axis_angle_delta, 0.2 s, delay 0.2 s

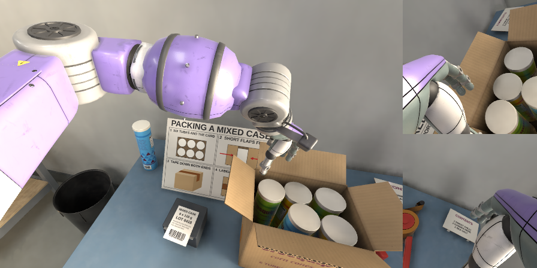R 521 -450 402, 1 0 -100, 99 -17 1, 96, tips 15 -12 123, 21 106 124, 4 106 125, -13 107 122. L 485 -30 356, -1 6 -100, -84 55 4, 71, tips 15 -4 124, 24 -90 126, 6 -90 126, -10 -42 60. Base. Head 20 38. Camera 134 29 681, 74 27 -62, 34 -94 0

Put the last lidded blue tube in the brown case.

right position: 0.0 0.0 0.0; rotation: -0.69 0.71 -0.13 0.1; thumb: 0.0 0.0 0.0; ring: 0.0 0.0 0.0
left position: 2.6 8.6 1.3; rotation: -0.03 0.04 1.00 13.9; gripper: 7.1; thumb: 0.0 -0.1 0.0; index: 0.0 0.0 0.0; middle: 0.0 0.1 0.0; ring: 0.0 0.1 0.5
base: 0.0 0.0 0.0
head: -0.1 -0.1
